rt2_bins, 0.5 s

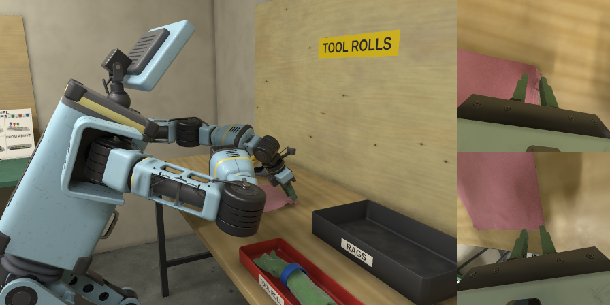R 412 -97 44, 9 38 -92, 2 -93 -38, 24. L 686 -86 39, 50 4 -86, -2 -100 -6, 24. Base. Camera 11 -1136 501, 37 90 -24, 92 -39 -2

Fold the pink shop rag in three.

0 129 125 143 119 127 159 199 110 143 153 122 138 101 199 128 128 128
